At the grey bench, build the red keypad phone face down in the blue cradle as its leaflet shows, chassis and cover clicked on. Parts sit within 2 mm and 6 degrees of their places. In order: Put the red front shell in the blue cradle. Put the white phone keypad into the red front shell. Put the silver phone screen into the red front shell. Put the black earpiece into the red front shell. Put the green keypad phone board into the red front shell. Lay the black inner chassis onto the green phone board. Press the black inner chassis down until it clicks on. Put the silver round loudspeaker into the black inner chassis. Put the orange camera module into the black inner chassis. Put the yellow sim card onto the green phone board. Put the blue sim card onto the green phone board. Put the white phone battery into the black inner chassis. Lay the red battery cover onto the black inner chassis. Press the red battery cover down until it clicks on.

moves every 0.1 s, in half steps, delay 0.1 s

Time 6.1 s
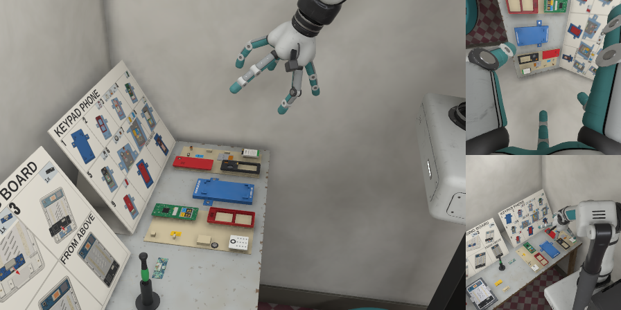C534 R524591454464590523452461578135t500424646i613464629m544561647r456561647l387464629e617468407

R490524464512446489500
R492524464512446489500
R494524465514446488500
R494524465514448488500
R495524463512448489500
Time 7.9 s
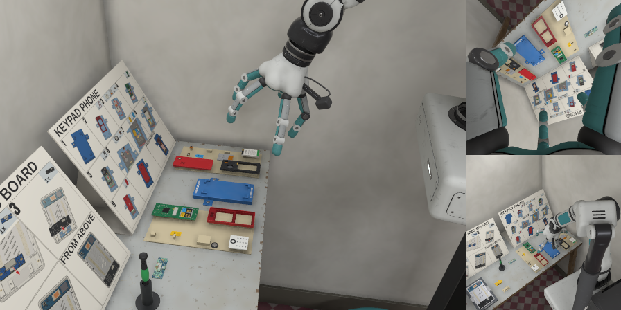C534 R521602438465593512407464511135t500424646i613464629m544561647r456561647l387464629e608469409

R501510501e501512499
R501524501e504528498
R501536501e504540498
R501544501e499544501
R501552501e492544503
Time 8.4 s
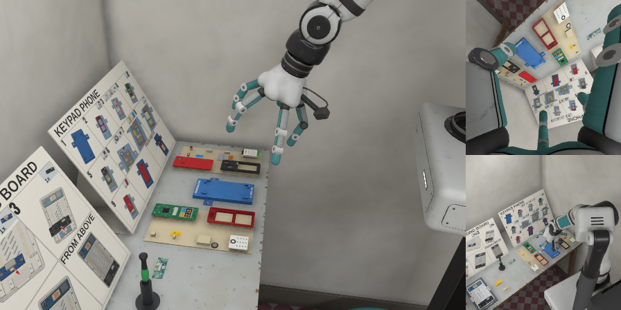C534 R521610438465593512407464511135t500424646i613464629m544561647r456561647l387464629e608477409

R501550501e492542503
R503544500e497540500
R503540500e500540500
R501538501e500540500
R501536501e503540500
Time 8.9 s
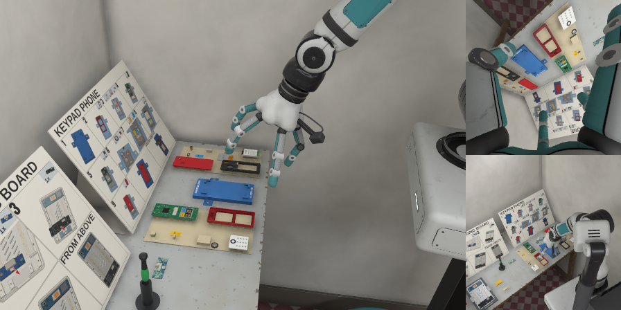C534 R521622438465593512407464511135t500424646i613464629m544561647r456561647l387464629e607486410

R501536501e504540498
R501540501e501542499
R501542501e500542500
R501542501e500542500
R503540500e500542500
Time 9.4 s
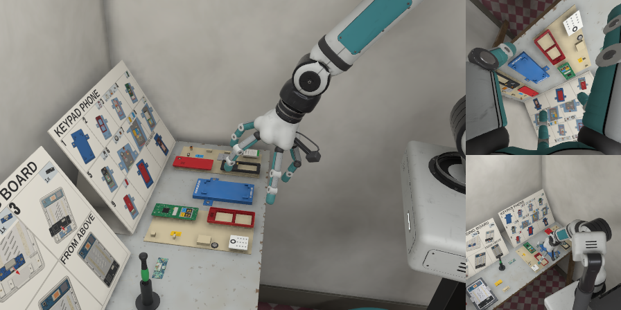C534 R521633438465593512407464511135t500424646i613464629m544561647r456561647l387464629e607498410

R503538500e503540500
R501532501e508540497
R501520501e512532495
R501506501
hold
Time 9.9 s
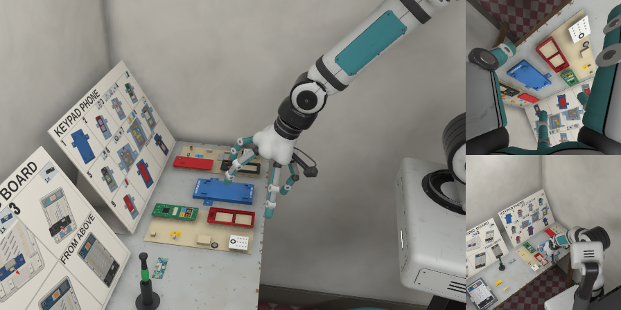C534 R521642438465593512407464511135t500424646i613464629m544561647r456561647l387464629e608508409

hold
hold
hold
R492508500498500493500t500505500m499499500r501499500
R480518498495500485500t500508500m497496500r503496500
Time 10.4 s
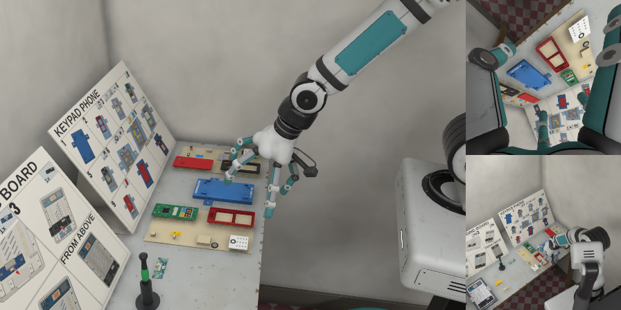C534 R521642438466593512407464511135t500425646i613464629m544561647r456561647l387464629e609509409

R470530497492500476500m495493500r505493500
R466536496490500472500t500502500m497496500r503496500
R466540496490500472500m497496500r503496500
R466540496492500474500t500500501m497497500r503497500
R470534497492500476500t500502500m498497500r502497500
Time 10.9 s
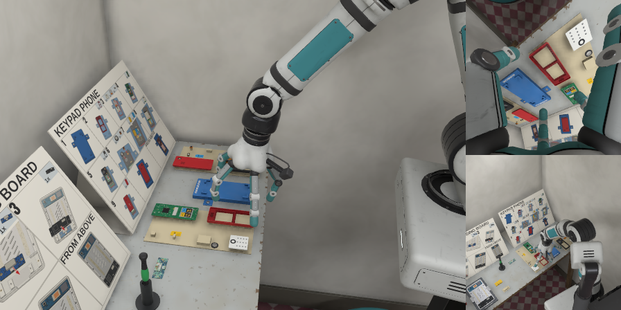C534 R512651437489599504402488513120t500431646i613464629m540554647r460554647l387464629e589514414

R477526498492500482500t500504500
R489514498495500490500t500502500m499498500r501498500l501500501
Rt500507500i497501503m495493500r505493500l504501503
Rt500501500i500499500m499500500r501500500l501500500
R503498503i500500499m501502500r499502500l499500499
